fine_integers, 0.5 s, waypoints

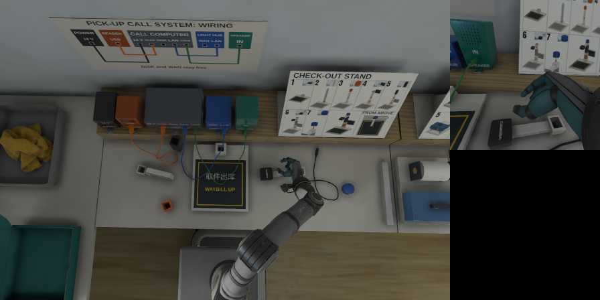R 484 -190 115, 27 58 -77, 91 -42 0, 12, tips 13 22 104, 13 57 105, 5 36 62. Base. Camera 272 22 1314, 22 0 -98, 1 -100 0
48379,-19038,11509,-22406,-14296,-8029,1209,1282,2209,10436,1304,5714,10548,522,3641,6190,0,0,0

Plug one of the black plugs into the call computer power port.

42792,-26033,6535,-17177,-19552,-5655,1213,1300,2239,10353,1321,5713,10519,561,3659,6137,1,-5,0
